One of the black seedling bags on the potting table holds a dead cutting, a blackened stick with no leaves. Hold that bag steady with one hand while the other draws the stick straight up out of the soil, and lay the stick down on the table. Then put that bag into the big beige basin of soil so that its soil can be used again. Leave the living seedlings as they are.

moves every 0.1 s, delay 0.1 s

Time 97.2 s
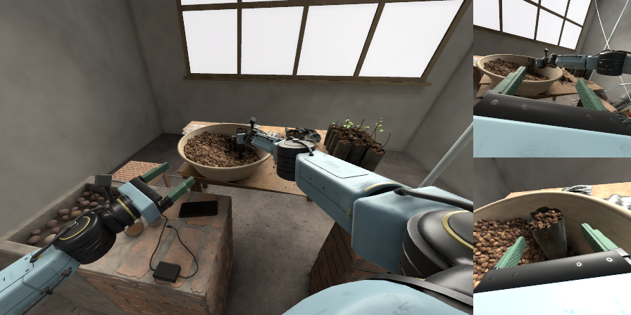C533 R510597457482537591598500519110e539557337 L461566336559490580581500441100e390576228

hold
R500501500
hold
hold
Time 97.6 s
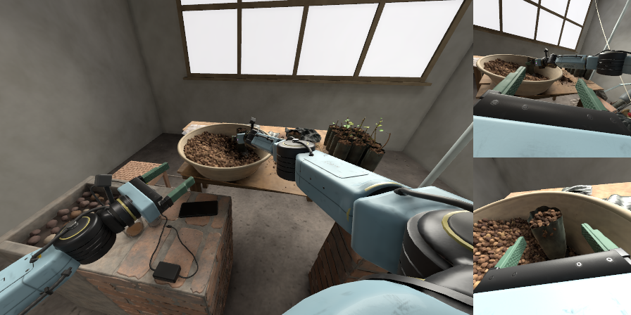C533 R510597457482537591598500519110e538557337 L461566336559490580581500441100e390576228

hold
hold
hold
hold
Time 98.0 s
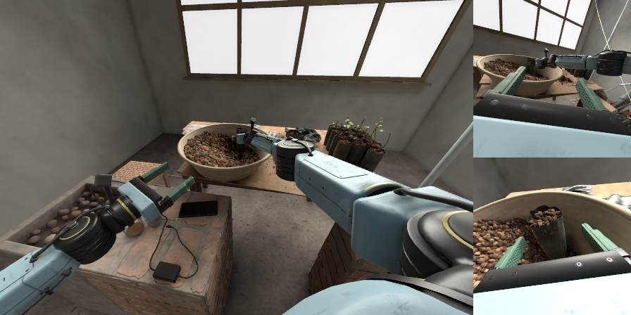C533 R510597457482537591598500519110e538557337 L461566336559490580581500441100e390576228

hold
hold
R501499497499499500500
R502494493e535492505
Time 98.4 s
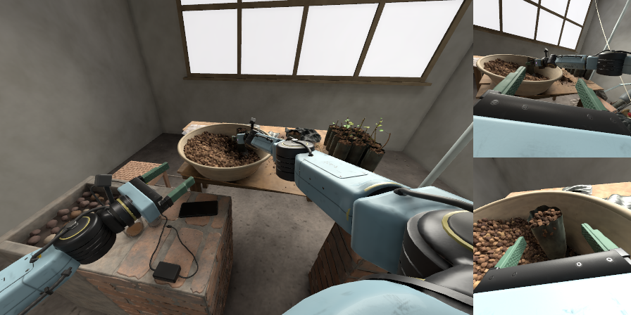C533 R510597457482537591598500520110e541557338 L461566336559489580581500441100e390576228

R504487488500500500500e545489504
R504481481e549488502
R505474476
R506469473
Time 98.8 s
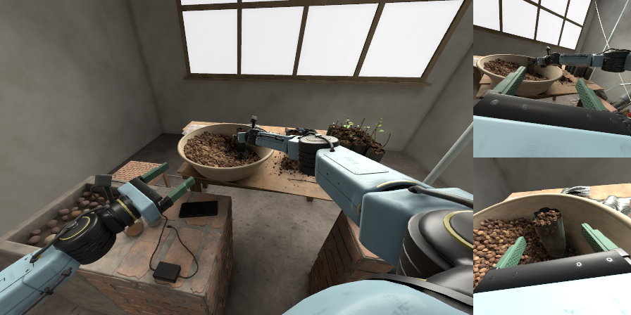C533 R512592452482538591598500520110e556553339 L461566336559489580581500441100e390576228

R505466472
R505465473
R505463473
R505462474
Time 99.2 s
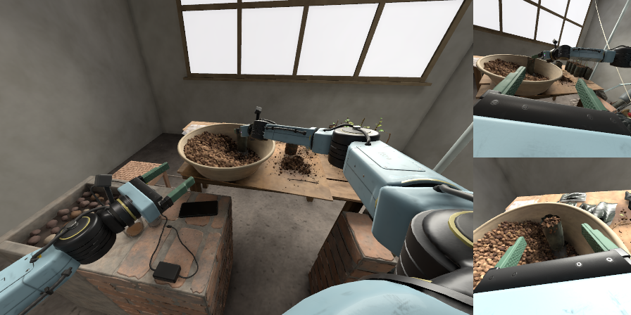C533 R514576439482537591598500520110e578545335 L461566336559489580581500441100e390576228

R504465477500500500500
R503472481
R502480487
R502487492
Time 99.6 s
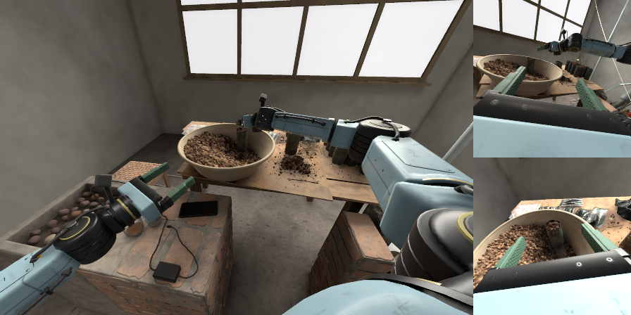C533 R516562429482537591598500520110e585541332 L461566336559489580581500441100e390576228

R501494497
hold
R499500500
hold
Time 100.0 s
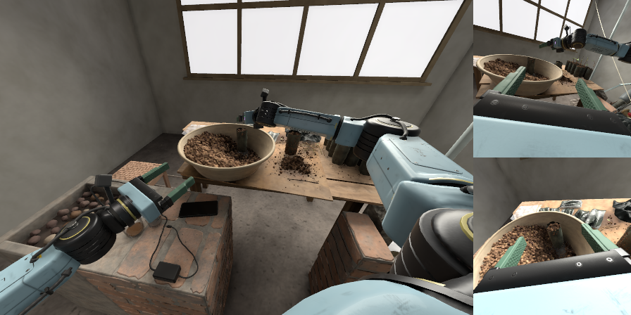C533 R517560428482537591598500520110e585541332 L461566336559490580581500441100e390576228

hold
hold
hold
hold
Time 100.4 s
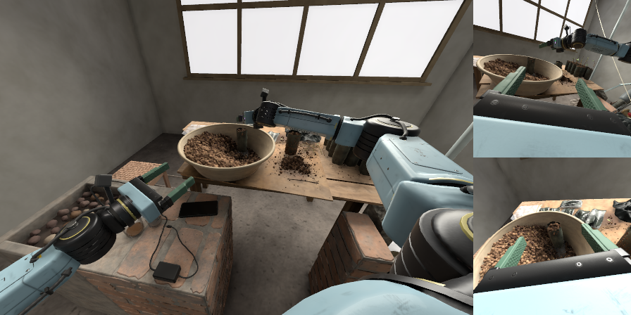C533 R516560428482537591598500520110e585541332 L461566336559490580581500441100e390576228

hold
hold
hold
hold
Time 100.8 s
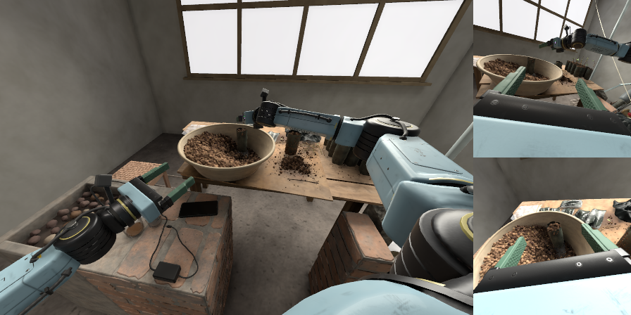C533 R516560428482537591598500520110e585541332 L461566336559490580581500441100e390576228

done
